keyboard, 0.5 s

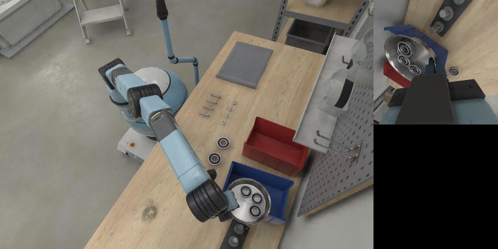R 63 806 157, 31 95 10, -90 33 -29, 7. Camera 982, -8 85 52, 100 10 0

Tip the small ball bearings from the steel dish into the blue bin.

> d1 s1 x7
